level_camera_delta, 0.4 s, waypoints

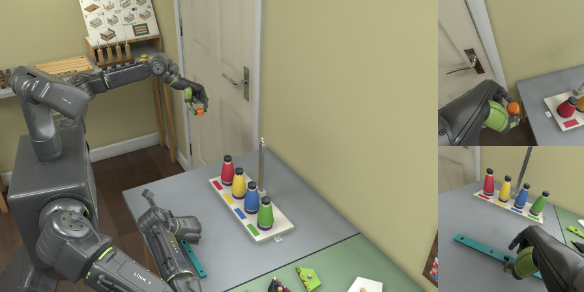R -132 945 934, -14 94 30, 90 -1 44, 15, tips 15 25 124, 15 68 125, 6 43 74, -10 40 66, -22 39 60. L -96 764 1411, 23 89 -40, -85 -1 -52, 14, tips 16 -27 124, 15 -68 125, 7 -44 68, -10 -42 60, -21 -40 54. Base. Camera 978, -2 55 84, 100 3 0

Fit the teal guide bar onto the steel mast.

R498523497499500501499t500500500i500500500m500500500r500500500l500500500 L500500500500500500486t500495499i501505499m500500500r500500499l500500500 B500500500
